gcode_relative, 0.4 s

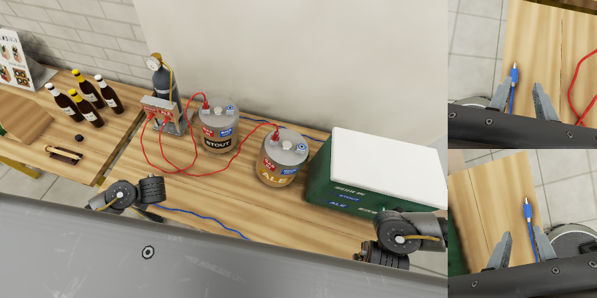R 206 -422 854, 1 -32 -95, -99 13 -6, 36. L 311 351 847, 15 48 -86, 97 -25 3, 36. Base. Camera 116 12 1600, 50 9 -86, 18 -98 0

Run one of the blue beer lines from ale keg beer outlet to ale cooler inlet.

T1 G91 G1 X-6.7 Y-17.2 Z-20.1 A-5.0 B3.1 C0.3 S36.5
T2 G91 G1 X-7.9 Y5.0 Z-16.3 A0.4 B0.9 C5.5 S36.5
